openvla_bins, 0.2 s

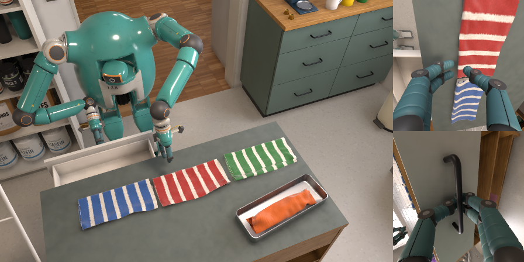R -462 86 1694, 29 95 -11, -18 17 97, 0, tips 0 -3 142, 12 1 144, -12 0 144. L -117 105 1414, 7 76 64, 37 57 -73, 17, tips 0 18 145, 12 -16 147, -12 -16 147. Base. Camera 2101, -1 -66 -76

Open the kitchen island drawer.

127 125 130 128 128 128 0 128 128 128 128 128 128 128 128 128 128 128 128 128 128 128 33 128 128 128 128 128 128 128 128 128 128 128 128
